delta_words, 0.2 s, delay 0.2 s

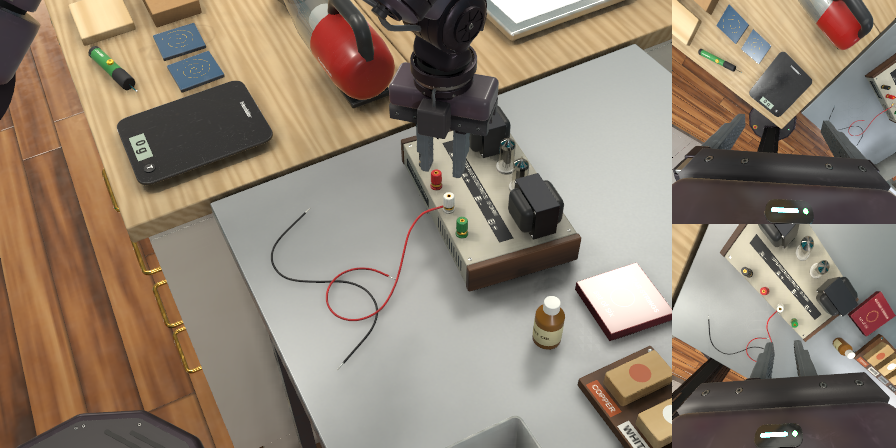R 60 687 706, -1 100 -1, 93 0 -37, 28. L -293 523 981, 0 100 0, 87 0 -49, 110. Camera 863, -7 74 67, 100 10 0

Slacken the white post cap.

R right 10 down 49 away 38 ccw 2 tipright 1 L right 0
